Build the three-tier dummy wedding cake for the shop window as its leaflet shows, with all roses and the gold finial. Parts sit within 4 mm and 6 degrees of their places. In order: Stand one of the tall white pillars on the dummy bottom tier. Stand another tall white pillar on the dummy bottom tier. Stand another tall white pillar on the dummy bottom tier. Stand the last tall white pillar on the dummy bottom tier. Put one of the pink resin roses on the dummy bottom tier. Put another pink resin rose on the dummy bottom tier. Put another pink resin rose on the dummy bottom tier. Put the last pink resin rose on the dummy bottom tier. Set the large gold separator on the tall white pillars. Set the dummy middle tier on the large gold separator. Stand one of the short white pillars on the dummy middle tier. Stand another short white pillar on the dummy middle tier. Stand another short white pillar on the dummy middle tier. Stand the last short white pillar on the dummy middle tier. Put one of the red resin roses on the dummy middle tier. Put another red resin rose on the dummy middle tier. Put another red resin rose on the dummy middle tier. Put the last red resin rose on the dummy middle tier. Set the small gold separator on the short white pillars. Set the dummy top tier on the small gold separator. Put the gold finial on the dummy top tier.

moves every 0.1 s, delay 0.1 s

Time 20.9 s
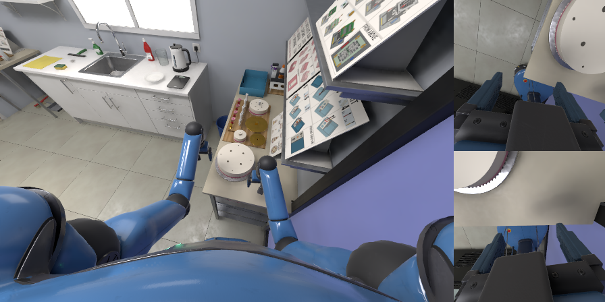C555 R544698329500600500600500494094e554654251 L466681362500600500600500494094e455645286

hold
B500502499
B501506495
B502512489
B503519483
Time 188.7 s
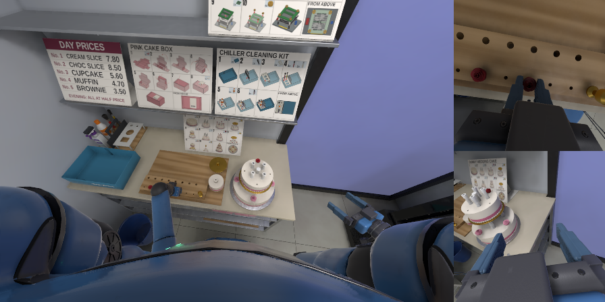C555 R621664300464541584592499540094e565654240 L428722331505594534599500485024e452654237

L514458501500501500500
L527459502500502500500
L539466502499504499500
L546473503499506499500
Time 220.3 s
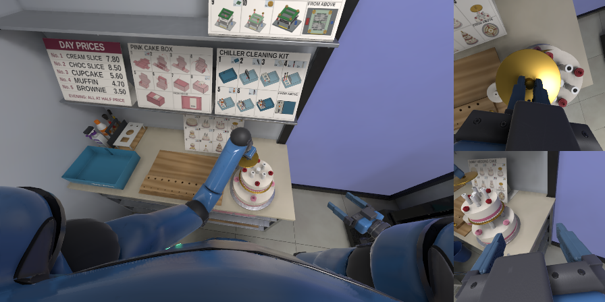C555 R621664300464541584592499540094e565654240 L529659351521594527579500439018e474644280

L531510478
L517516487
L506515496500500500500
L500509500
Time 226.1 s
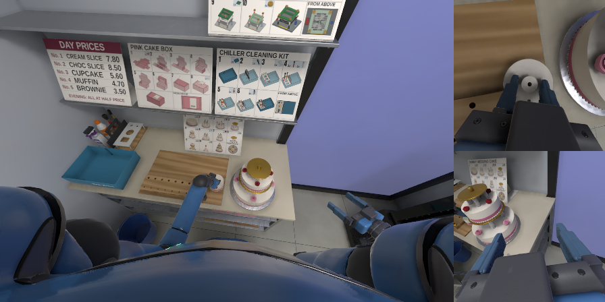C555 R621664300464541584592499540094e564654240 L484719346523587544589500454040e448655245

hold
hold
hold
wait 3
L500494499
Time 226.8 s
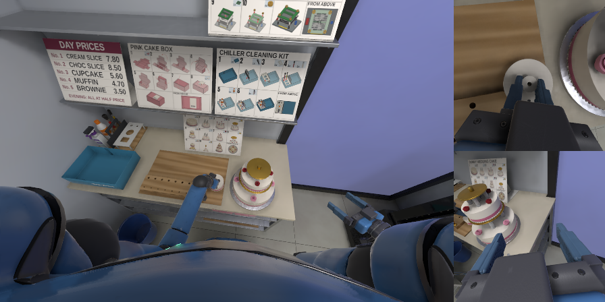C555 R621664300464541584592499540094e564654240 L484719346523586545589500454026e448655244

L500486499
L500473500
L500461500
L500453500
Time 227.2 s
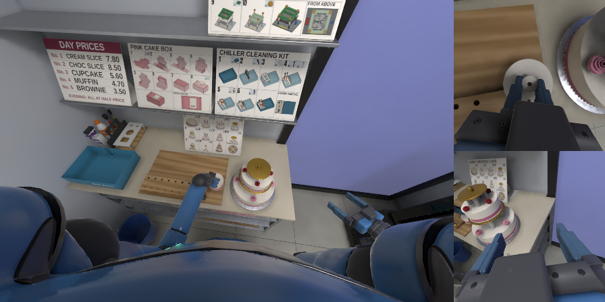C555 R621664300464541584592499540094e564654240 L484712346523586545589500454026e448654243

L500449500
L501447501
L501446501
L502447501
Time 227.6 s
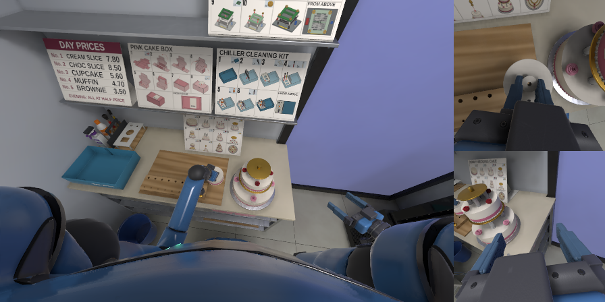C555 R621664300464540584592499540094e564654240 L484691346523586545589500454026e448655244

L505448501
L515452499499502500500
L528457498500504500500
L539465498500506500500
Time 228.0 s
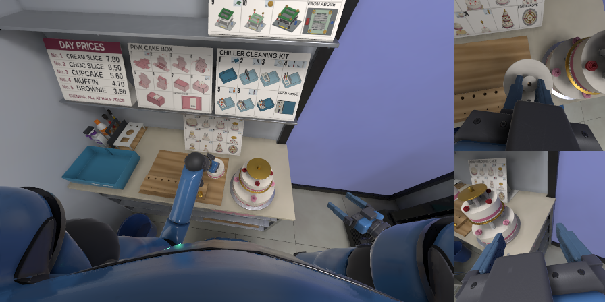C555 R621664300464541584592499540094e565654240 L487668346523587544588500453026e451654253

L547473497500507500500
L549477496500507500500
L549477496500508499500
L549477496500508499500
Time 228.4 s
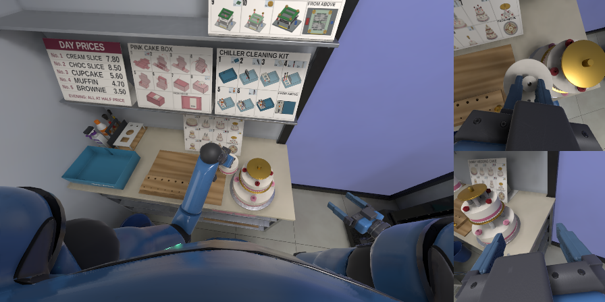C555 R621664300464541584592499540094e564654240 L506656344527587542584501445026e459652264

L548477495500507500500
L548477495500508500500
L547480496500508499500
L541493496500506499500
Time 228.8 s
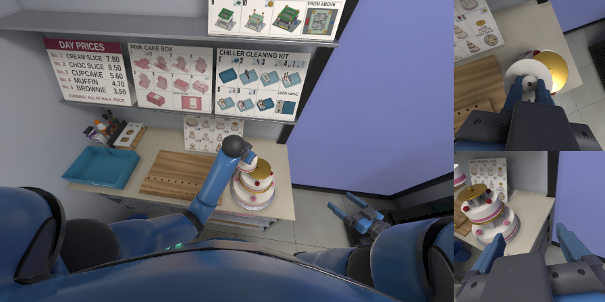C555 R621664300464541584592499540094e564654240 L528646343531587538577501436026e471647273

L533507497501505500500
L518514498
L505513499500501499500
L499508500
